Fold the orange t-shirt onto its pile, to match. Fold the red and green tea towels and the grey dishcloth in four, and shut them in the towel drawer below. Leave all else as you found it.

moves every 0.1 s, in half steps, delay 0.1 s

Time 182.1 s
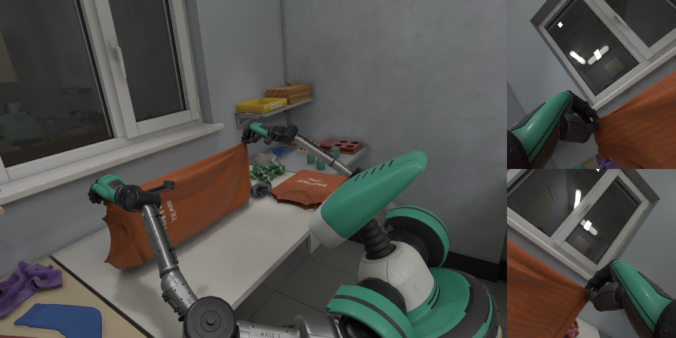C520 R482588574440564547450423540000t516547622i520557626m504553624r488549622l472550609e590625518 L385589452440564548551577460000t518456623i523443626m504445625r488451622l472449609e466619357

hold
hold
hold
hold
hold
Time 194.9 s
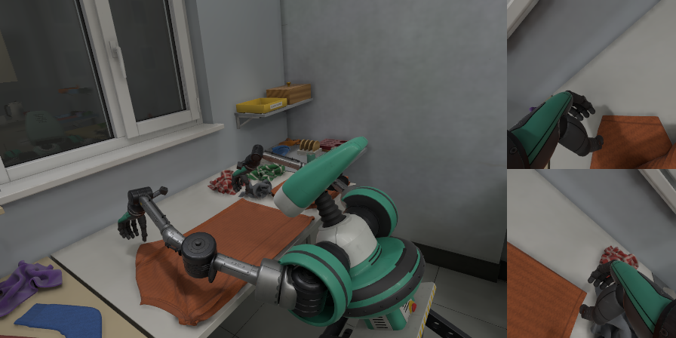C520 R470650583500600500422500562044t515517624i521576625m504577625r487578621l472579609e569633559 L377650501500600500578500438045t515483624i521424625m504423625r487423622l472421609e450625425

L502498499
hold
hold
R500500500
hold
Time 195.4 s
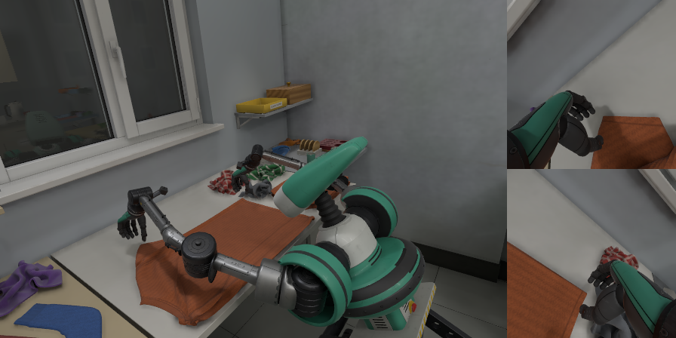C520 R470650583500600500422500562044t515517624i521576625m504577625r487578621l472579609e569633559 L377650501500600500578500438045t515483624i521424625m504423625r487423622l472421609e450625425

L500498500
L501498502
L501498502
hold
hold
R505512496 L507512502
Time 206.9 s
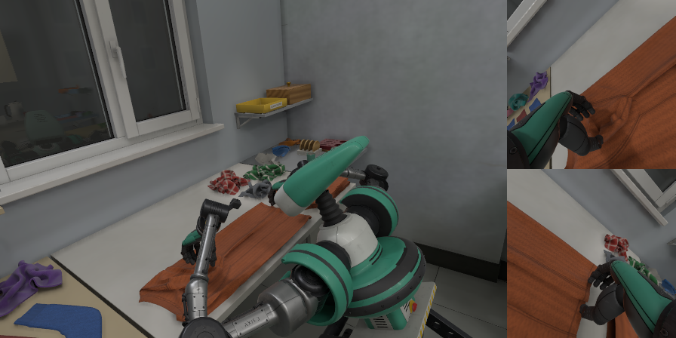C520 R512655552490599509422487562044t515518624i521576625m504577626r487577622l473578609e615637555 L448644450504600497578495438044t515482624i521424625m504424625r487423622l473421609e459630358

R510464503493500492500 L494468513504500505500
R510456503493500492500 L495472515
R508454505493500492500 L493476516501500504500
R507452506495500491500 L493480516501500504500
R506456504495500491500 L495484515
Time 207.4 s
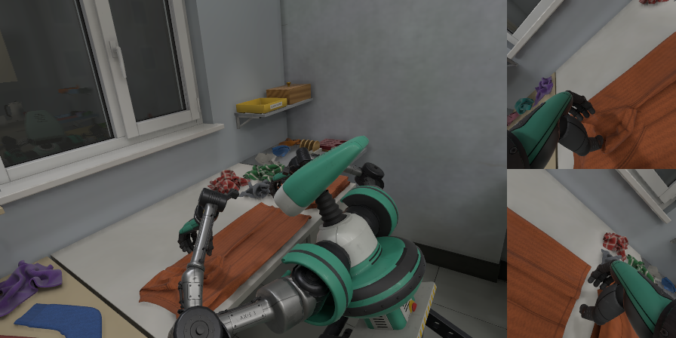C520 R514645553497600503422496562044t515517624i521576625m504577626r487577622l473578609e610635557 L446638454501600499578498438044t515482624i521424625m504424625r487423622l473421609e456627363

R505464502 L495490510503500501500
R503474503497500497500 L497494508
R501484502 L497498503501500502500
hold
L500500500
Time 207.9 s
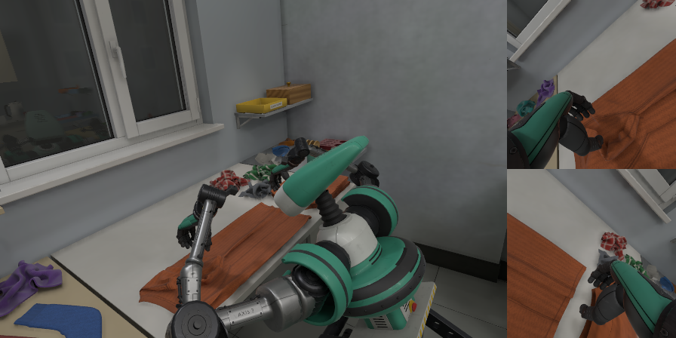C520 R515639553500600500422500562044t515517624i521576625m504577626r487577622l473578609e606634558 L445636456500600500578500438044t515482624i521424625m504424625r487423622l473421609e455627364

R502500499
B499500500
B490500500
B476501499
B465502499
B466502499
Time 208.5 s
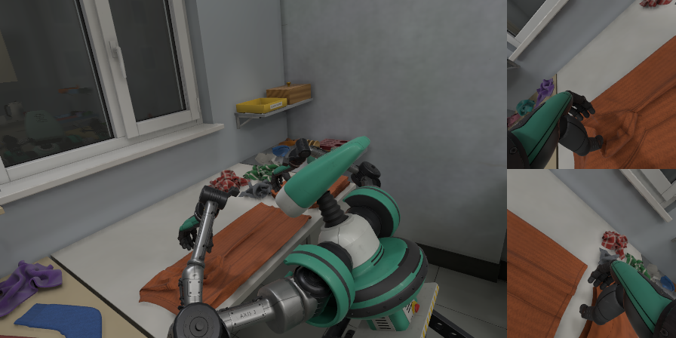C520 R520640550500600500422500562044t515517624i521576625m504577626r487577622l473578609e613634552 L449637453500600499578499438044t515482624i521424625m504424625r487423622l473421609e462627359

R501498497 B477501500
hold
hold
hold
hold
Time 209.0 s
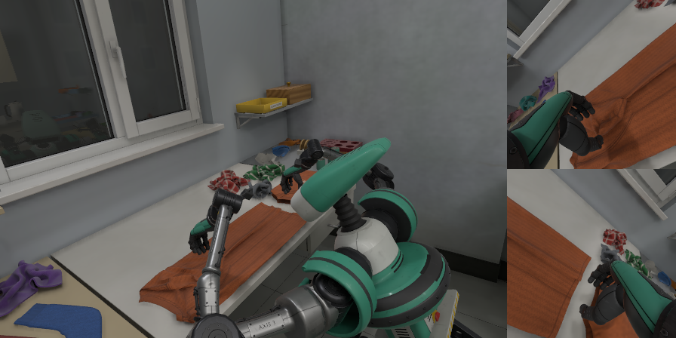C520 R526640544500600500422500562044t515517624i521576625m504577626r487577622l473578609e617634549 L455637447500600500578500438044t515482624i521424625m504424625r487423622l473421609e466627356

hold
hold
hold
hold
hold
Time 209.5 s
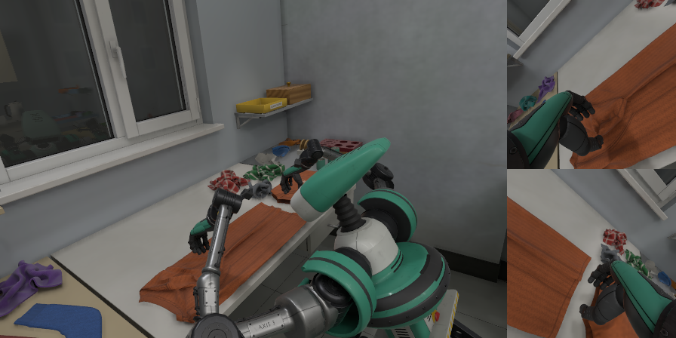C520 R526639544500600500422500562044t515517624i521576625m504577626r487577622l473578609e617634549 L455636447500600500578500438044t515482624i521424625m504424625r487423622l473421609e466627355

hold
R495500504500496500500 L510500509500504500500
R487500511500492500500 L519500521500510500500
R479500517500486500500 L530500533500516500500
R474500521500482500500 L541500544500522500500
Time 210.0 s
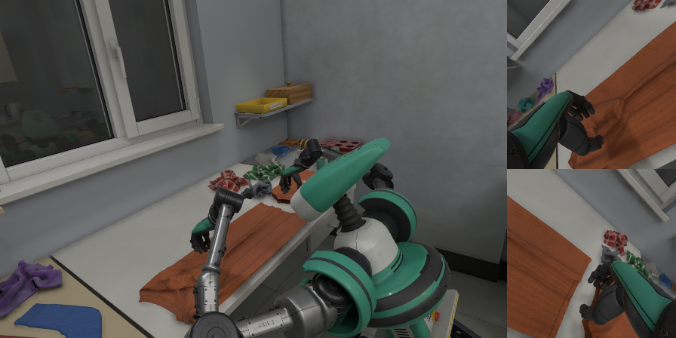C520 R524639545500600500420500559044t515517624i521576625m504577626r487577622l473578609e616634549 L458636449500600500575500434044t515482624i521424625m504424625r487423622l473421609e465626358

R469500525500476500500 L551500553500528500500
R464500529500474500500 L558500561500530500500
R464502529499472503500 L561502564502532499500e486486553
R466502528499472503500 L560502562502532499500e486484553
R467500526501474502500 L558500561502532499500e487484556
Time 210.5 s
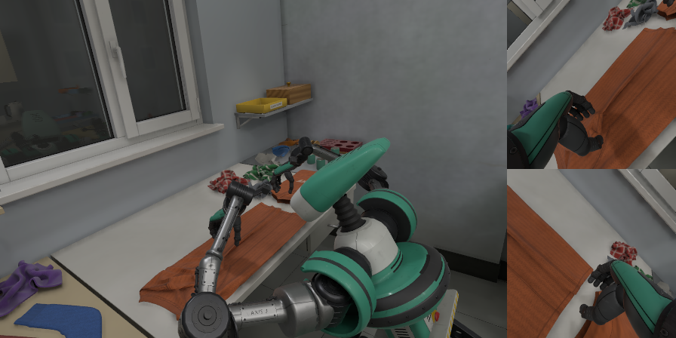C520 R516640552500600500408500540044t515517624i521576625m504577626r487577622l473578609e610636550 L472637464500600500556500417044t515482624i521424625m504424625r487423622l473421609e460623371

R468500523500474500500 L559502563502532499500e489488560
R469504520500474500500 L559504563500530500500e490490562
R471504520501474502500 L558504561500530500500e494492567
R474500516501474502500 L557502559502530499500e496494562
R476500516501472502500 L557502559502532499500e498496563
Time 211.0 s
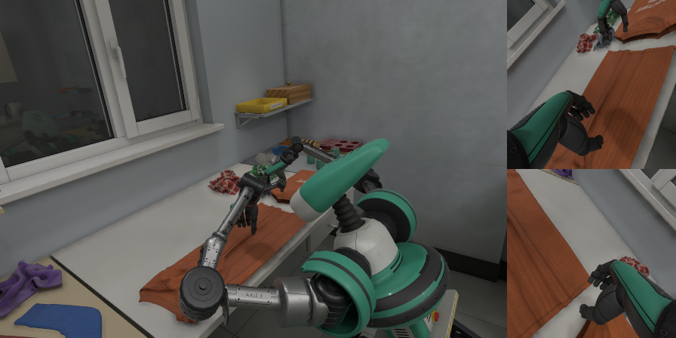C520 R508640558500600500401500517044t515517624i521576625m504577626r487577622l473578609e603636551 L487638480499600499531500405044t515482624i521424625m504424625r487423622l473421609e458620388

R475502514500472500500 L557504559502532499500e500498562
R475506514500472500500 L557506559502534499500e504500567
R476506511500472500500 L556508558500534500500e505504562
R478506510501472502500 L556508556500534500500e508506565
R478504510501472502500 L556506556502534499500e511506562
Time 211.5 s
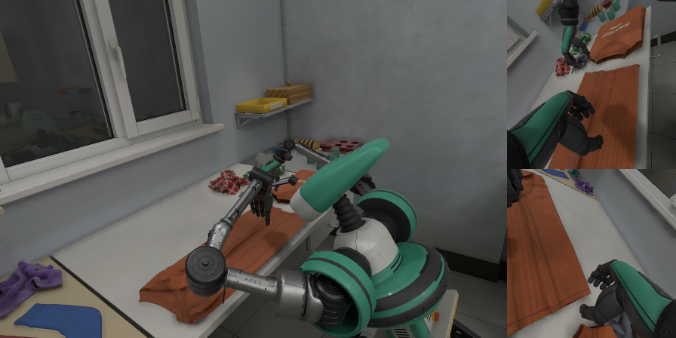C520 R501641561500600500400500492044t515517624i521576625m504577626r487577622l473578609e594637551 L501639496500600499502499400044t515482624i521424625m504424625r487423622l473421609e459619405

R480510510500472500500 L554512556502534499500e514510563
R479508508500472500500 L555510558502532499500e521502565
R483510506500474500500 L556512558500530500500
R484510504500476500500 L557514559500526500500
R486512503500476500500 L555516560502524499500
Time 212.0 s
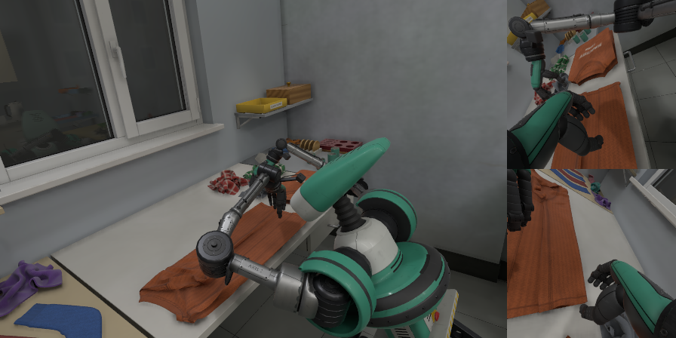C520 R496644563500600500405500467044t515517624i521576625m504577626r487577622l473578609e586637551 L515642511500600499473499404044t515482624i521424625m504424625r487423622l473421609e465621423

R488516502500478500500 L554520563502522499500
R492516501501480502500 L553522561502520499500
R494518500501484502500 L552524557502518499500e539508556
R496516500500488500500 L545524551502514499500
R497514499500490500500 L532520539502510499500
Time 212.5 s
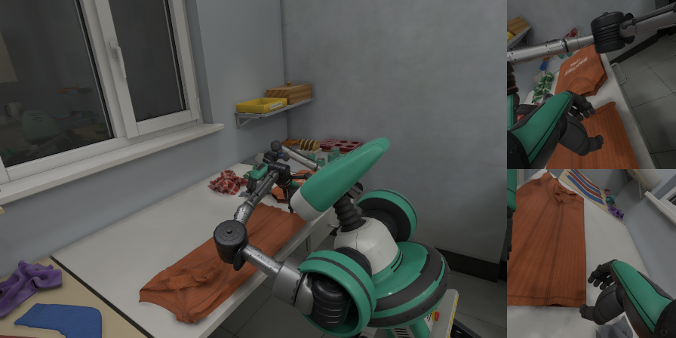C520 R493648564500600500413500451044t515517624i521576625m504577626r487577622l473578609e581638550 L529647527500600500456500410044t515482624i521424625m504424625r487423622l473421609e475624439

R497510499500494500500 L522514528
R497504499500496500500 L511506513501502502500
hold
hold
hold
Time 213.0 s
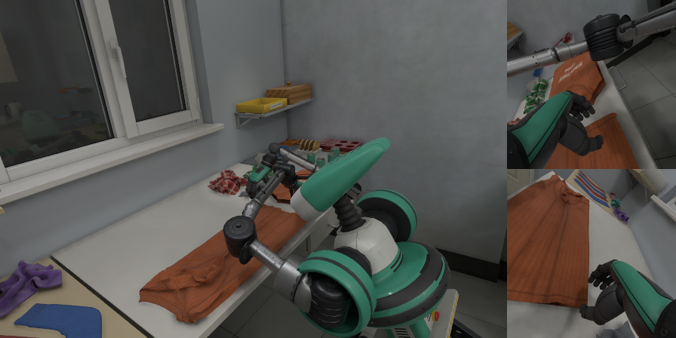C520 R493650564500600500415500447044t515517624i521576625m504577626r487577622l473578609e580639549 L533650531500600500452500412044t515482624i521424625m504424625r487423622l473421609e478624442

L500500500
hold
hold
L500500500
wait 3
R493510494 L504512494
R487524488 L507524491
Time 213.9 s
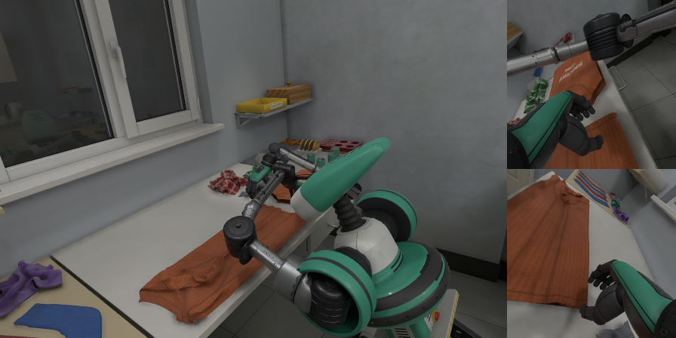C520 R492651564500600500415500447044t515517624i521576625m504577626r487577622l473578609e580639549 L533651531500600500453500412044t515482624i521424625m504424625r487423622l473421609e477625442

R485532489 L505530490
R488532492 L503530492
R494530496 L502532495
R499530498 L502532499
R502520499 L500520500
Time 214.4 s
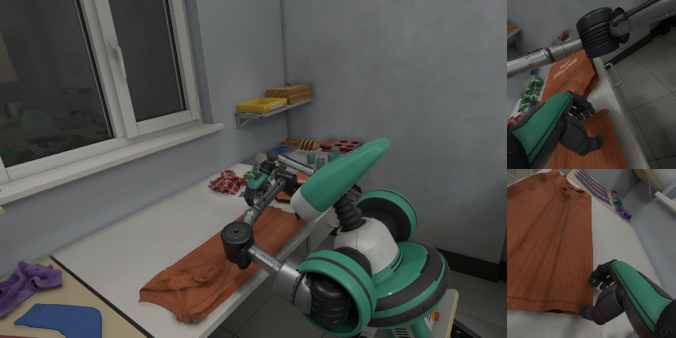C520 R490659562500600500415500447044t515517624i521576625m504577626r487577622l473578609e580643549 L534659530500600500453500412044t515482624i521424625m504424625r487423622l473421609e475629441

hold
hold
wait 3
R500500500 L502500499
R500502500 L502504499
R500506500 L502506499
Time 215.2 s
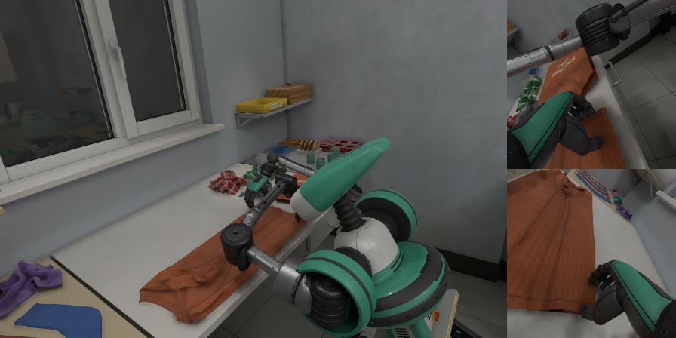C520 R490660562500600500415500447044t515517624i521576625m504577626r487577622l473578609e581644549 L534660530500600500453500412044t515482624i521424625m504424625r487423622l473421609e475630441

R500508500 L500508500
R502508499 L500506500
R502508499 L499508498
R500508500
R500508500 L500506500
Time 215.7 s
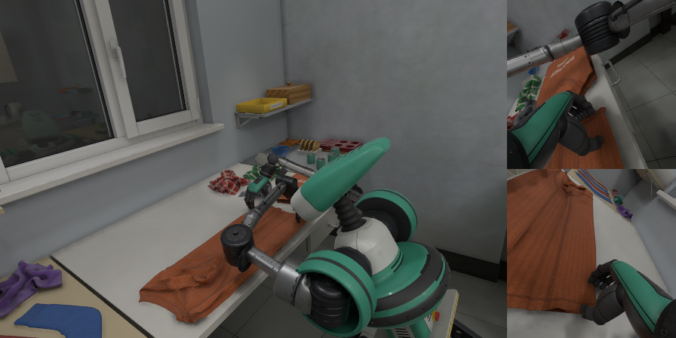C520 R490662562499600500415500447044t515518624i521576625m504577626r487577622l473578609e581644549 L534662530500600500453500412044t515482624i521424625m504424625r487423622l473421609e475631441

Rt501501500m500499499r500495500l500496500 Lt500499500r500505500l500505500
Rt501510499i500496500m500497499r500494500l500495500 L500508500t501490499i500505500m500502500r500506500
R500510500t502518497i500492499m500495499 Lt501481497i500509499m500504500
Rt502523495i500489498m500494499 Lt502476494i500512498m500506499l500502500
Rt502524493i500486497m500492499r500497500l500497500 Lt502476493i500514497m500508499r500503500l500504500
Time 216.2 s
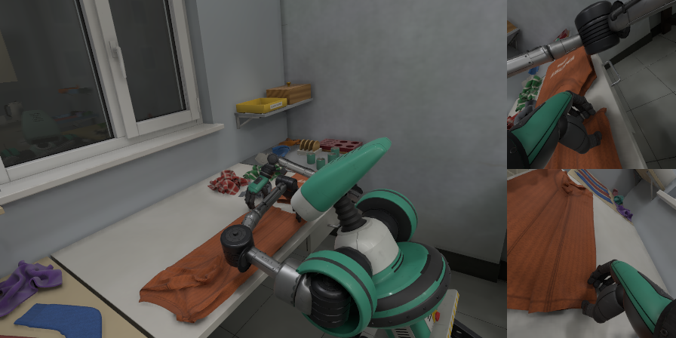C520 R490662561500600500415500447024t516532622i521570624m504572624r487571621l473574609e581645549 L534662530500600501453500412023t516467622i521431625m504428624r487428622l472426609e475631441

R501506502t501515496m500493499r500496500l500495500 Lt501487496r500505500l500505500
Rt501510497i499490498m500494499r500494500l500494500 Lt501492498i500509498m500506500r500506500l500506500
R503506501t500502500i499494499m500496500r500494500l500494500 L500506500t500498500i500505499r500505500l500505500
Rt500497502i500497501m500498501r500495500l500495500 Lt500503502i500502500m500502501r500504500l500504500
R501508502t499494503i500499501r500496500 Lt500505503i500500501r500504500l500504500
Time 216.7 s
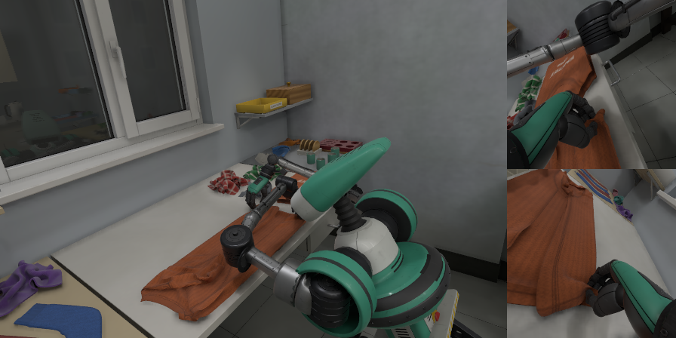C520 R490662561499600500415499447003t516544619i520562623m504564624r487564622l472566609e581645549 L534662530500600501453500412005t516457619i521439623m504436623r487436622l472434609e475631441

Rt499492503i500500501r500497500l500497500 L500508500t500507503i500499501m500500501
Rt499493503r500497500l500497500 Lt500507502r500503500l500503500
Rt499494503i500501501m500500501r500499500l500498500 Lt500506502i500499501r500501500l500501500
Rt500493502i500502501m500501501r500502500l500502500 Lt499506502i500498501m500499502r500499500l500498500
Rt500493502i500504501m500502501r500501500l500501500 Lt499506502i500499501m500501502
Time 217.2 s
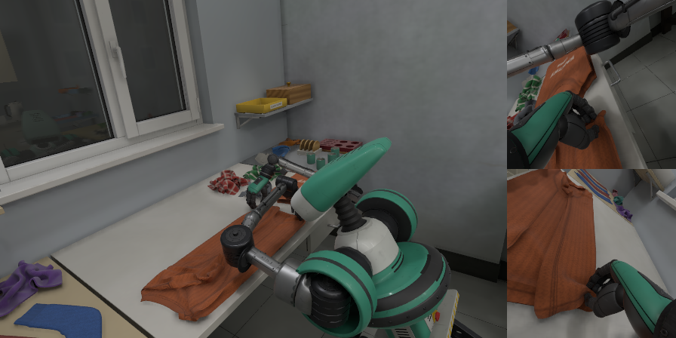C520 R490662561499600500415499447010t515538622i521561624m504563625r487561622l472562609e581645549 L534662530500600501453501412012t516464622i521438625m504436624r487438622l472437609e475631441

R501512502t500500501i501500500m500499500r500498500l500499500 Lt500499500i500501500m500499501r500501500l500501500
Rt501507498i500497499m500498499 Lt501490497i500506498m500501500r500502500
R501510502t501509498i500496499m500497499r500498500 Lt501486496i499508498m500502500l500503500
Rt501514495i500493498m500496499 Lt502481493i499510497m500504499
Rt502517492i500490497m500495498 Lt503482492i499510496m500504499r500502500
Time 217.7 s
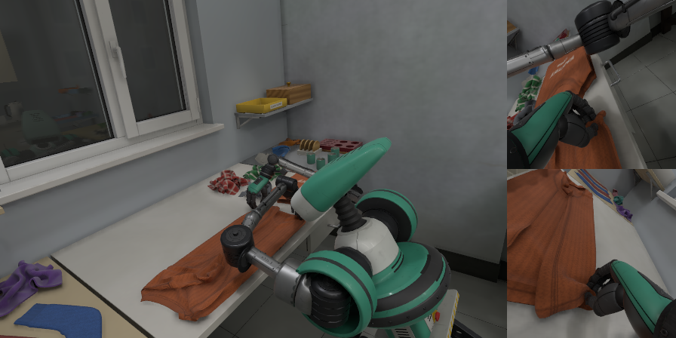C520 R490662561499600500415499447003t516542621i521560624m504562624r487559622l472561609e581645549 L534662530500600501453500412002t515457621i521441624m504439623r487440622l472438609e475631441

Rt502518492i499489497m500494498r500499500l500499500 Lt503483492i500511496m500504499r500502500l500502500
Rt502517492 Lt503483492i500512496m500504499r500502500
Ri499488496l500499500
R501510502t502518492m501493498r500499500l500498500 L500508500t503483492m500504499r500502500l500501500
Ri500487496 Lt503482492i499513495m500505499l500501500
Rr500498500 Li499514495
Rt502519491l500499500 L500510500l500501500
R501512502i499486495m500492497l500499500 Lt503482491r500501500l500501500
Rr500499500 Li499515495m500505499r500502500
Rl500499500 Lt503481491l501501500
hold
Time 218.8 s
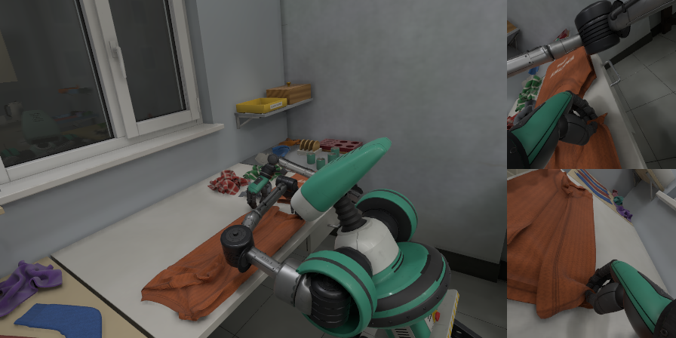C520 R490662561499600500415499447001t516544621i520559625m503560625r487556622l472558609e581645549 L534662530500600501453501412000t515456621i521441625m504441624r487444622l472442609e475631441

L497510499i499515494m501506498l500501500
Rt503520490 Ll500501500
Lt503480490
L500510500
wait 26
Rr500499500
hold
hold
R499502503 L497500499
R499492503500502496500 L496488495497500499500
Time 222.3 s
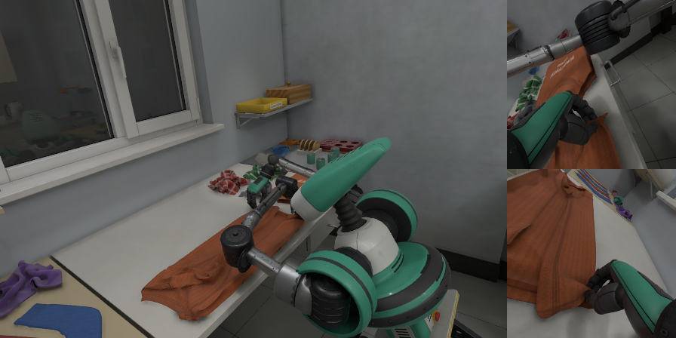C520 R490662561499600500415499447000t516544621i520559625m504560625r487555622l472557609e581645549 L534662530500600501453500412000t515456621i521441625m505441624r487444622l473443609e475631441

R496476500 L493472492r500501500
R492458495l500499500 L491454487m500506498
R485444484 L486444480
R481442477 L479440474497502499500i499516494
R475442469 L473442468l500501500
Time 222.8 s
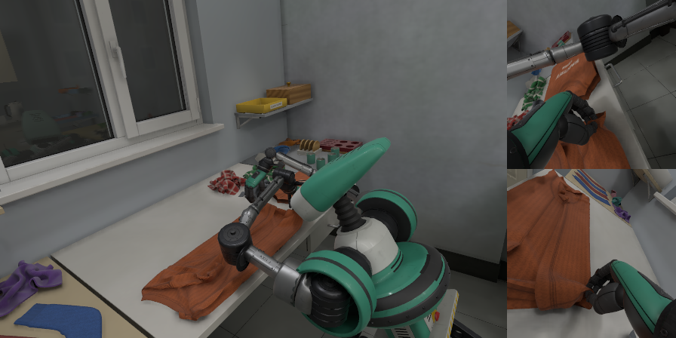C520 R487651559501600500415501448000t516544621i520559625m504558624r487555622l472557609e576640548 L531651526500600500452500412000t515456621i521441625m504442624r487445622l473443609e473627438

R471444464i500485494 L471444464r500501500
R470444462i500485495m501494498 L471444464500500500500m500506498e481478469
R470444462 L471444464e485476472
R470446462499500503500 L473446463t503479490e487476473
R470446462t502520490i499484494m500495498r500499500l501499500 L470446462
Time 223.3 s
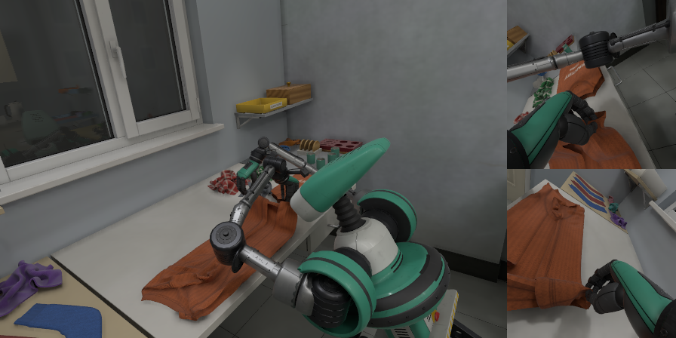C520 R480637549501600500415500448000t516545621i522559625m504556624r487555622l472556609e567632545 L523636516500600500452500412000t515456622i520441625m504442624r487446622l472444609e469622431

R470446462498500505500 L470446462
R468448461496500506500 L470446460
R468450461497500508500 L470448460
R468450461497500508500 L468450461i500517494
R470450460496500506500e474462476 L467450459
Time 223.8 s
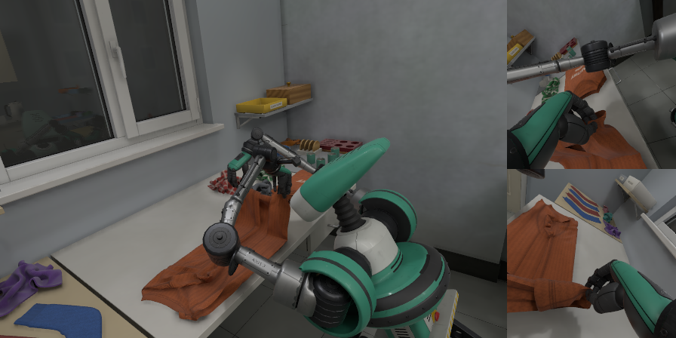C520 R471623539495600497415494448000t516546621i523559625m504555624r487554622l473556609e559624539 L515623506500600500452500412000t515456622i520441625m504442625r487446622l472444609e466618423

R470452460496500506500 L467452459m500507497l500501500
R467452459497500508500 L466452457t503478489r500501500
R466454457497500508500 L466452457
R466454457498500505500 L466454455e492480469
R466454457498500505500 L466458457
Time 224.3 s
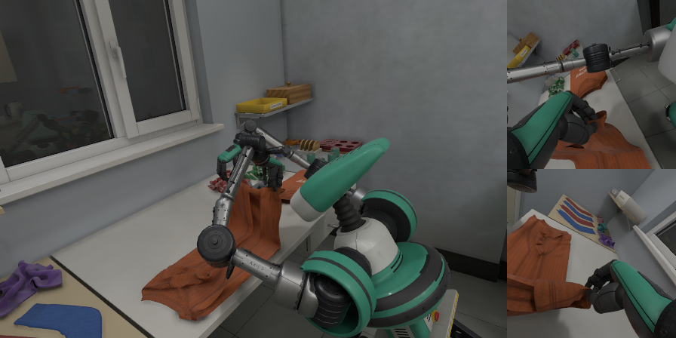C520 R463611528491599493415488448000t516546621i523559625m504555624r487554622l473555609e551615530 L507611495500600500452500412000t515456622i521441626m503443624r487447622l472445609e464614416

R470460460496500506500 L469460458
R472466466496500506500 L474466465
R477474474498502505500 L479474474
R484482480m501495498 L485482482
R494490490 L492490490
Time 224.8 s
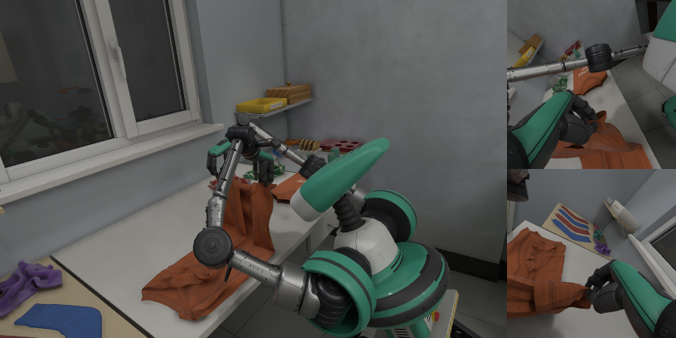C520 R456603520487599491415484449000t516546621i523559625m504555624r487554622l473556609e546609521 L500603487500600500452500412000t515456622i521441626m503443624r487447622l472445609e463612411

L499496496
hold
hold
hold
hold
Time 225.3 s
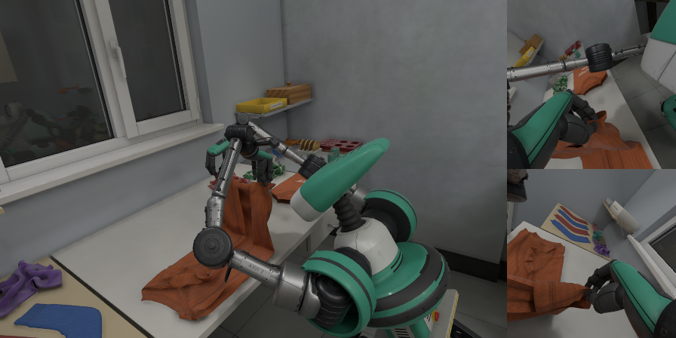C520 R456603520487599491415484449000t516546621i523559625m505555624r487554622l473555609e546608521 L500602487500600499452499412000t515456622i521441626m503443624r487447622l472445609e463612411

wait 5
B500508500
B501522500
B501538500
B501549501
B501556500
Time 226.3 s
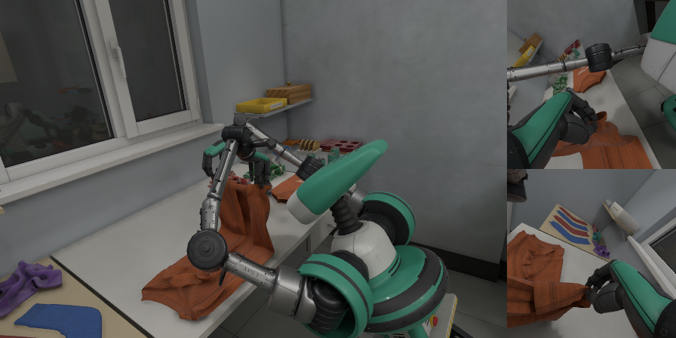C520 R449603512486599491416484449000t516546621i523559625m505555624r487554622l473555609e537609510 L493603479500600499452499412000t515456622i521441626m503443624r487447622l472445609e455612400

B502555500
B502548500
B501536500
B500521500
hold
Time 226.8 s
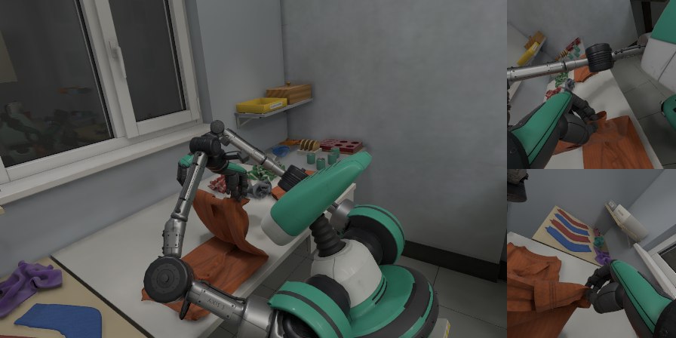C520 R433603493487599492415485449000t516546621i523559625m505555624r487554622l473555609e523608494 L477603459500600500452500412000t516456622i521441626m503443624r487447622l472445609e441612384

hold
hold
hold
hold
hold
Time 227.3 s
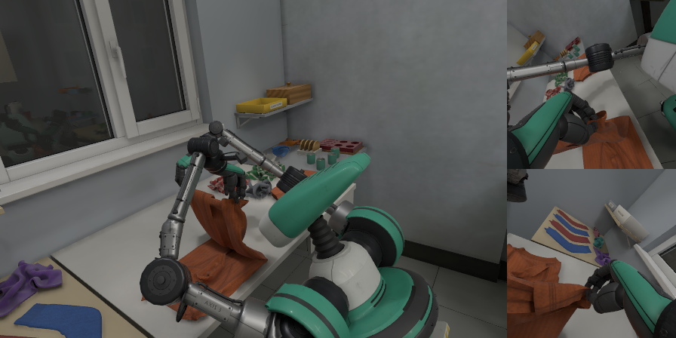C520 R433603492487599491416484449000t516546621i523559625m505555624r487554622l473555609e523608494 L477603459500600499452499412000t516456622i521441626m503443624r487447622l472445609e441612383

hold
hold
hold
hold
hold
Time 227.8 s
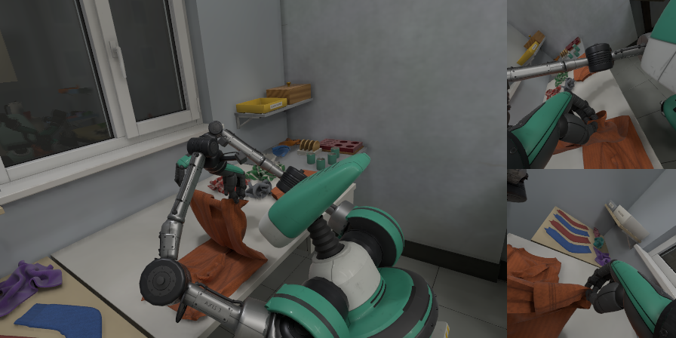C520 R433603492487599491416484449000t516546621i523559625m505555624r487554622l473555609e523608494 L477603459500600499452499412000t516456622i521441626m503443624r487447622l472445609e441612384

hold
hold
hold
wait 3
R497504493 L497504493
R492508484 L492510484
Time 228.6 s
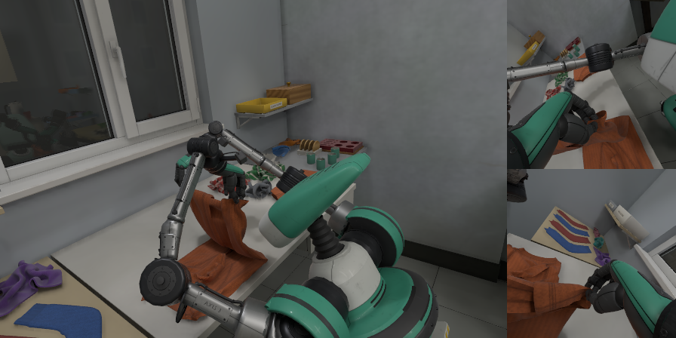C520 R433603492487599491416484449000t516546621i523559625m505555624r487554622l473555609e523609494 L477603459500600499452499412000t516456622i521441626m503443624r487447622l472445609e441612383

R485516473 L484516474
R481522467 L477522468
R476530460501500502500 L474530461
R475534456 L470534456
R472536455499498503500 L469536454500500500500
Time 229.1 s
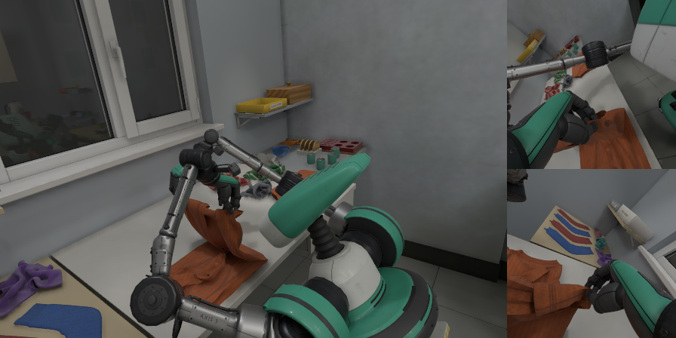C520 R428610483486599492416484449000t516546621i523559625m505555624r487554622l473555609e521614495 L471610450500600500452500412000t516456622i521441626m503443624r487447622l472445609e436619374

R472536455 L470538456
R472538455 L471540458e489534444
R471540458 L472540460e493530443
R472540460 L470540460500500500500
R472542460 L470540460
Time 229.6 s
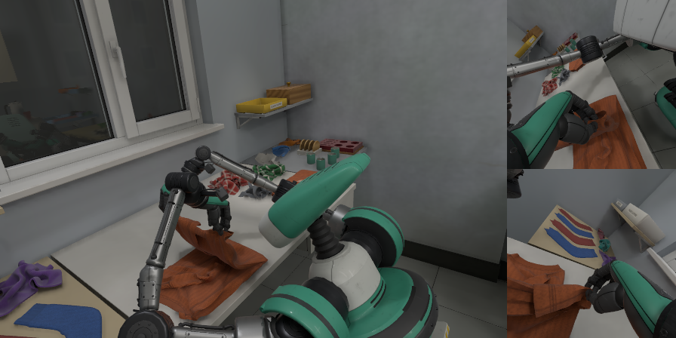C520 R420620472485599491416483448000t516546621i523559625m505556624r487554622l473555609e517621493 L463620440500600500452500412000t516456622i522441626m503443624r487447622l472445609e434628360

R470544462 L470542460
R470544462 L472546461
R472546461e489514489 L473546463
R473546463 L471546464
R472546466e491510487 L471548464
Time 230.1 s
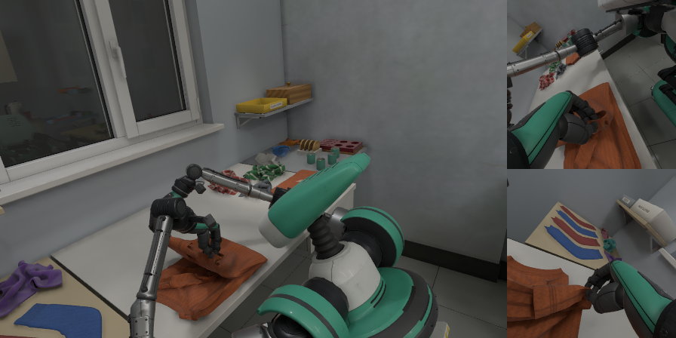C520 R413632463485599491416483448000t516546621i523559625m505556624r487554622l473555609e514625490 L455632430500600500452500412000t516455622i522441626m503443624r487447622l472445609e435636345

R472550466e493506488 L474550465
R474550467e494502490 L476550466
R477550468e494502490 L477550468
R478552470e493500488 L475552469
R477552473e492500486 L478552470
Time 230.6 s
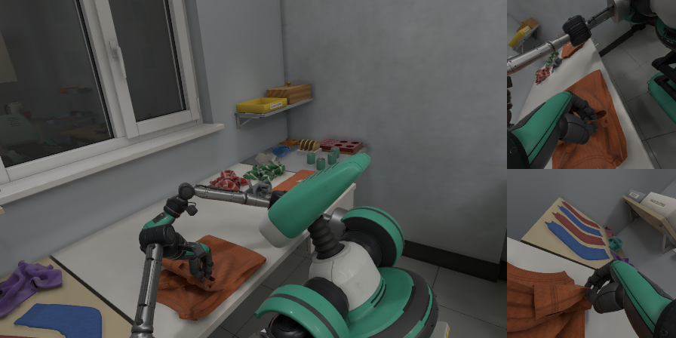C520 R406645454486599491416483448000t516546621i523559625m505556624r487554622l473555609e512626486 L449645422500600500452500412000t516455622i522441626m503443624r487447622l472445609e441640331

R479546474e492502484 L481548473
R483544479e492504486 L485544478
R490532485e495502491 L487532483
R494522490e495504493 L491522488
R496512495e499502496 L495510493
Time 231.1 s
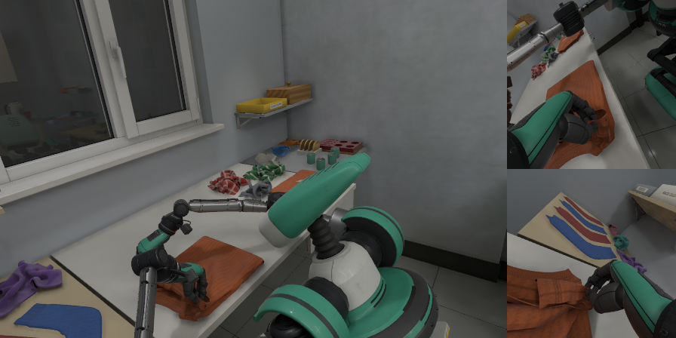C520 R402655449485598491416483448000t516546621i523559626m505556624r487554622l473555609e510627483 L445655417500600500452500412000t516455622i522441626m503443624r487447622l472445609e446641322

Re499500498
L502500499
hold
hold
R500504500 L500504500
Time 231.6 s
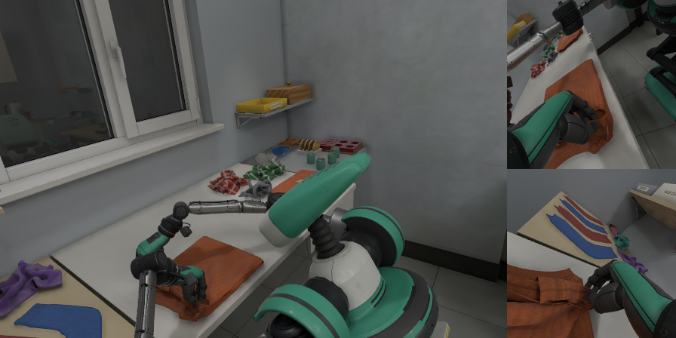C520 R402656449485598491416483448000t516546621i523559626m505556624r487554622l473555609e510627483 L445656416500600500452500412000t516455622i522441626m503443624r487447622l472445609e447641322

R500508500t502519491m500495498 L500508500t503479490
R500508500t501508496i498492496m500501499r500505501l499505501 L500508500t502489495i499509496m501500499r500494500l499495501
Rt499488502i498506499m500512501r500511500l497515502 Lt500510501i499494499m501489501r500486500l500489501
Rt499472503i498515500m500519501r500522500l499519501 Lt499526503i499486500m500482501r501482500l500481500
Rt499469503i499517500m500517501r500517500l500513500 Lt499529503i500482500m500483501r500482500l500486500
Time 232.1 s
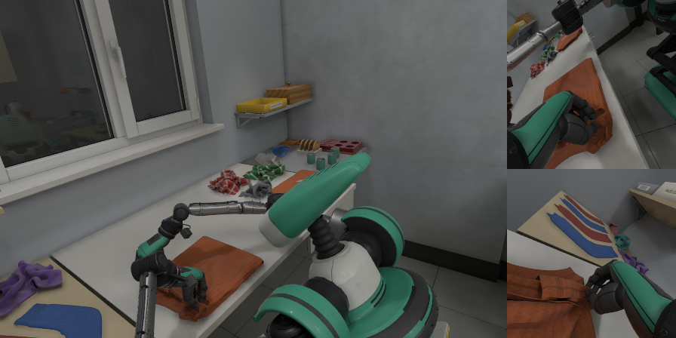C520 R402657449485598491416483448014t515537623i521565625m504566625r487565622l471569611e510627483 L445657416500600500452500412014t515464623i521436625m504433625r487435622l472434610e447641321

Ri500512501m500511501r500512500l501508499 Ll501491499
Rt500487500i500504500m500504500l501506499 Lt500507500i500494500l500493499
Rt500492500 Li500499500
R502500499
Ll500499500
